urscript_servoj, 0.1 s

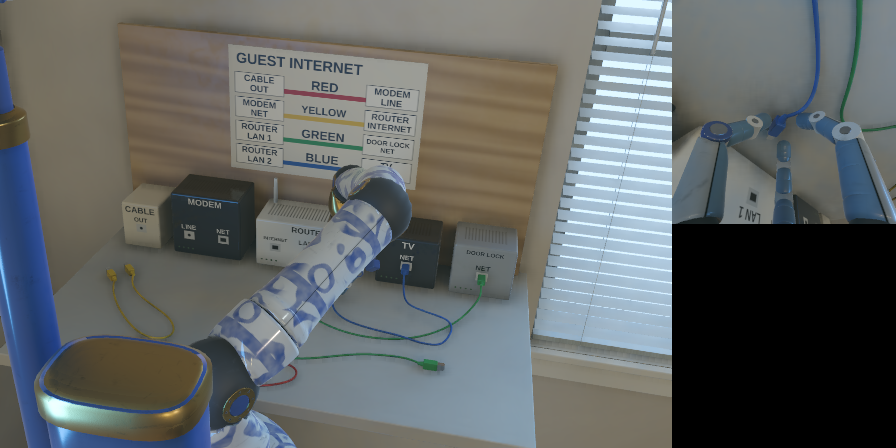R joints 37 64 54 74 -44 63 -101, 637 -54 27, 5 14 -99, -46 88 10, 34, tips 0 -25 147, 21 12 147, -22 12 147. Torso joints 506. Base. Camera -609 -237 848, 87 12 -47, 16 -99 4
servoj([0.6545, 1.1084, 0.9445, 1.2883, -0.7746, 1.0910, -1.7545])
rq_move(195)
set_thumb([0.000, -0.025, 0.147])
set_index([0.021, 0.012, 0.147])
set_middle([-0.022, 0.012, 0.147])
set_torso([0.506])
set_base([0.000, 0.000, 0.0000])

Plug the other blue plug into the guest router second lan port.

servoj([0.6520, 1.1158, 0.9384, 1.2896, -0.7794, 1.0810, -1.7528])
set_thumb([0.000, -0.025, 0.146])
set_middle([-0.021, 0.013, 0.147])
